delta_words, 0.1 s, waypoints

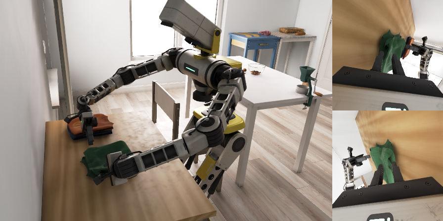R -318 651 1104, 32 56 -76, -28 83 49, 24. L -202 651 891, -48 55 68, -25 -83 50, 24. Base. Camera 710, 1 41 91, 100 -3 0

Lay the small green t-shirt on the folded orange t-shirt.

R right 2 tipaway 0 L right 0 tipaway 0 B500500500
